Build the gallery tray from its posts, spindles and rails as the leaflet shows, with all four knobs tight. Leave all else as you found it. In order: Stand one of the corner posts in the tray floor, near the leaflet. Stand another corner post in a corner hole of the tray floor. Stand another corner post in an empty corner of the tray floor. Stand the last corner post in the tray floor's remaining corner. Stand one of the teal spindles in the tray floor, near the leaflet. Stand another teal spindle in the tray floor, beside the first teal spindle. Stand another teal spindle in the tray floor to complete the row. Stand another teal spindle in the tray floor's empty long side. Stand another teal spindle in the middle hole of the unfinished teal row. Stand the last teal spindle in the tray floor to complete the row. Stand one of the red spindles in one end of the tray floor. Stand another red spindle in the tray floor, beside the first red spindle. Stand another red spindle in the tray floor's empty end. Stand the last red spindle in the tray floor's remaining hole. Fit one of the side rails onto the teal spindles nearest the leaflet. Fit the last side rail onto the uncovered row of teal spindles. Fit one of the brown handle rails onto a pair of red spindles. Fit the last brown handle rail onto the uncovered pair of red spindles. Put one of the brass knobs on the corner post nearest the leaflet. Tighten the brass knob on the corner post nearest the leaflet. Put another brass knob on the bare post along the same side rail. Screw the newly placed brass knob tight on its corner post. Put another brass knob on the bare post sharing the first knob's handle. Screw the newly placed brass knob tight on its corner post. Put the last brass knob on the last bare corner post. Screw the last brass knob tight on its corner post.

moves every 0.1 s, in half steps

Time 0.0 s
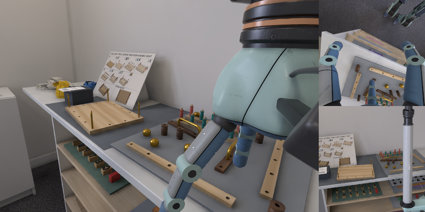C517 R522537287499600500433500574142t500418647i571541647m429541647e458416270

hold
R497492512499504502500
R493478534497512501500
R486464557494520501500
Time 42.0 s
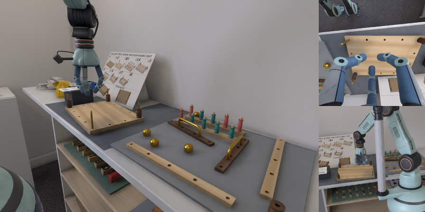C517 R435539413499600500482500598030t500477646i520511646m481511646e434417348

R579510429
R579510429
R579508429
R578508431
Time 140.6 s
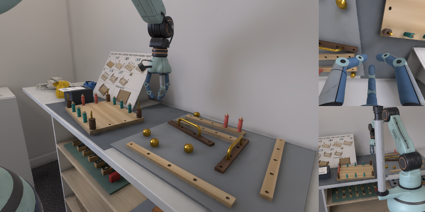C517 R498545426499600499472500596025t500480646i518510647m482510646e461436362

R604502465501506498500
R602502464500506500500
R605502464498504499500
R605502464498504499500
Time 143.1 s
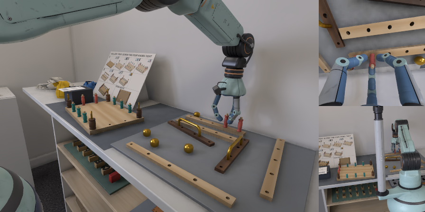C517 R560559404499600499482500598025t500480646i518510647m482510646e494466356

hold
hold
Rt500504501i495497500m504498501
hold
Rt500504500m504498500
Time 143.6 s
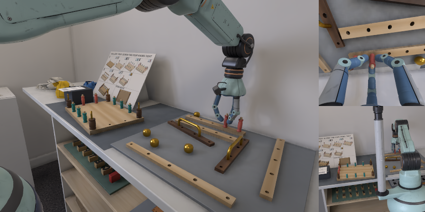C517 R561559404499600499482500598018t500483647i514508647m485509647e494466356

Rt500506500i495497500m505497500
Rt500506500i495497500m505497500
Rt500505500i495497500m505497500
Rt500502499i497498498m503498498
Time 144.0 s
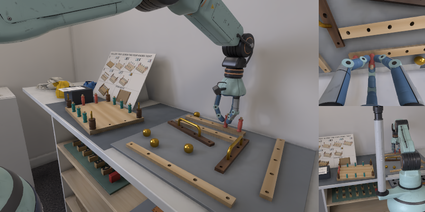C517 R560559404499600500482500598011t500487648i512507648m488507648e494466356

R500498500t500506496i491495494m508495494
R500494500t500510494i487492491m513492491
R500480500t500511494i485492491m514492491
R500468500i486492492
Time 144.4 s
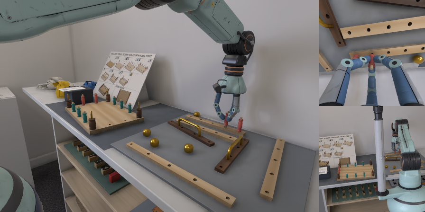C517 R561556404499600500482500598009t500487646i511506646m489507646e494465355

R502466501
R500476500
R500488500m513492493
hold
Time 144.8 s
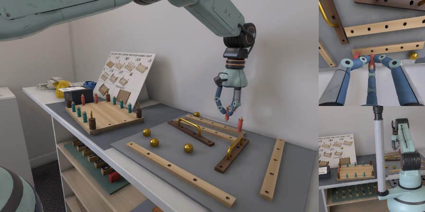C517 R561551404499600500482500598009t500487646i511506646m489507646e493463355

hold
hold
R485480502500502500500
R465464504
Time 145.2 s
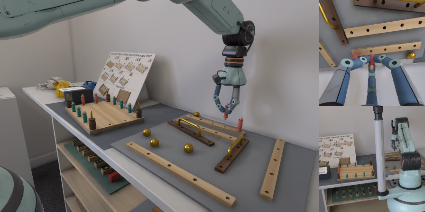C517 R559549404499600500483500599009t500487646i511506646m489507646e492461355

R433468506500504500500
R406484508500508500500
R393494509500508500500
R391500508499508502500
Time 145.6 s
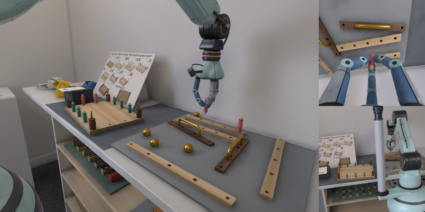C517 R538545406500600500488500599009t500487646i511506646m489506646e481445354

R391502508499510502500
R393502509499510502500
R390500510499508502500
R390502510500508500500
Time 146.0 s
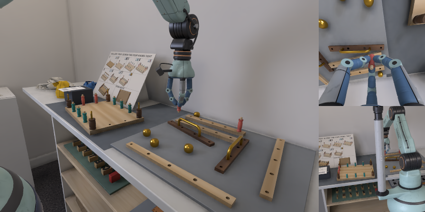C517 R514546408500600499495501600009t500487646i511506646m489506646e469434353

R392502511502508501500
R393502509501508503500
R393502509499508502500
R392502511499510502500
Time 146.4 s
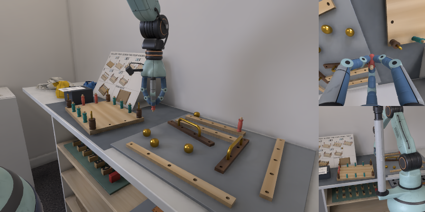C517 R494546410500600499501501600009t500487646i511506646m489506646e458427353

R392502511499510502500
R396508509501508503500
R413522507501506503500
R436536505499506502500
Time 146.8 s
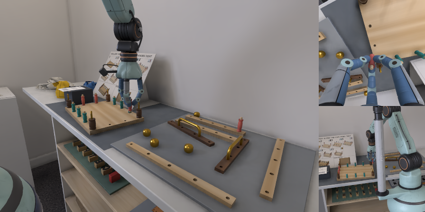C517 R470549413500600499508501600009t500487646i511506646m489506646e449424354

R465540504
R486532503
R497518501
hold
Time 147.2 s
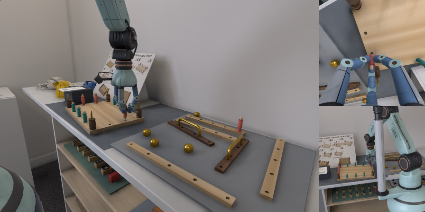C517 R467555413500600499509501600009t500487646i511506646m489506646e449427358

hold
hold
hold
R500506500
R500512500
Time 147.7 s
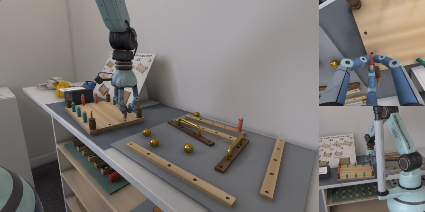C517 R467556413500600499509501600009t500487646i511506646m489506646e449427358

R501514498
R501514498
R498514499
R497512501
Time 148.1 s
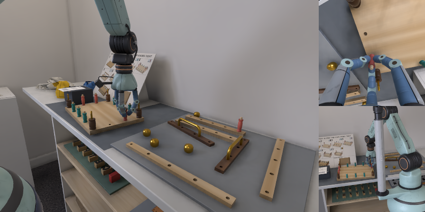C517 R467559413499600499509501600009t500487646i511506646m489506646e449429359

hold
R500502500
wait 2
Rt500505497i493496496m507496496
Rt500499500i499500500m501500500
R500500500t500498500i502501500m498501500
Rt500496500i503502500m496502500
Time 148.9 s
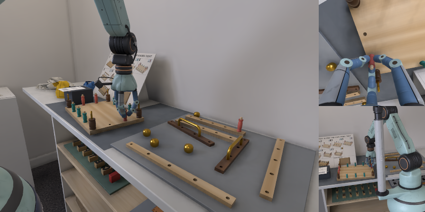C517 R466559413500600499509501600012t500486646i512506647m488507647e449429360

Rt500494500i506504500m494503500
Rt500494500i506504500m494503500
Rt500496500i504503500m497502500
Rt500499500
